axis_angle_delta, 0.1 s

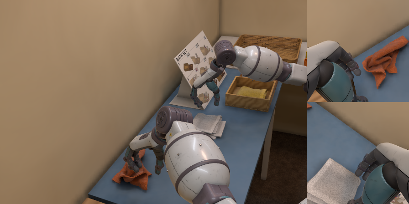R 695 -318 911, -21 0 -98, 98 0 -21, 59, tips 21 19 153, 30 98 154, 6 99 154. L 759 193 940, 0 0 -100, -100 0 0, 52, tips 21 -22 153, 30 -94 155, 6 -94 155. Camera 343 943 1693, 38 -77 -50, -91 -40 -8

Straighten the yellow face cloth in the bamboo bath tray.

right position: -1.4 -3.6 1.7; rotation: 0.12 -0.99 0.00 2.1; gripper: 5.6; thumb: 0.0 0.3 0.0; index: 0.0 -0.2 0.0; middle: 0.0 -0.1 0.0
left position: 0.0 0.0 0.0; gripper: 5.2; thumb: 0.0 0.0 0.0; index: 0.0 0.0 0.0; middle: 0.0 0.0 0.0
